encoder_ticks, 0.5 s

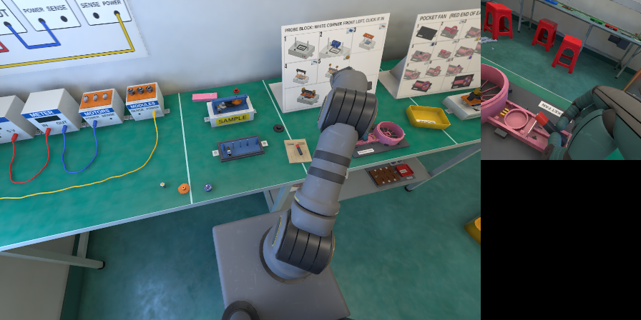R joints 34 46 -4 73 -34 84 164, 358 -377 37, 0 -40 -91, -100 4 -2, 2, tips 16 28 91, 16 46 92, 5 38 54. Torso joints 443. Base. Camera 7 142 602, 52 -12 -84, -23 -97 0
2430,2567,2004,2876,1661,3009,3919,2,16,28,91,16,46,92,5,38,54,443,0,0,2048

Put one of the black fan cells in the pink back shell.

2432,2542,2009,2925,1645,2962,3888,0,16,32,89,16,43,89,5,37,55,443,0,0,2048
